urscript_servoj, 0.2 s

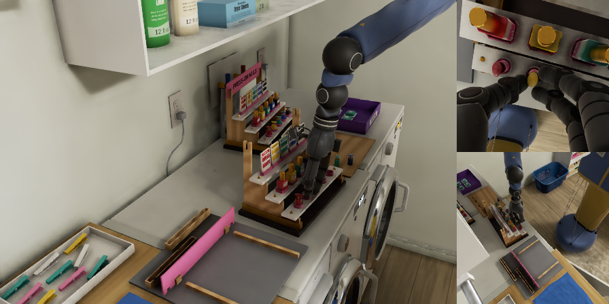R joints 104 34 -116 104 -62 2 -118, 789 -137 90, 12 10 -99, 14 -99 -8, 7, tips 0 -17 177, 15 16 179, -15 9 177. Torso joints 738. Camera 431 815 720, 48 -75 -46, -85 -53 -4
servoj([1.8067, 0.5938, -2.0233, 1.8212, -1.0798, 0.0313, -2.0608])
rq_move(244)
set_thumb([0.000, -0.017, 0.177])
set_index([0.015, 0.016, 0.179])
set_middle([-0.015, 0.009, 0.177])
set_torso([0.738])

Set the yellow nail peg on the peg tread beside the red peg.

rq_move(234)
set_thumb([0.000, -0.021, 0.177])
set_index([0.015, 0.019, 0.179])
set_middle([-0.015, 0.013, 0.177])
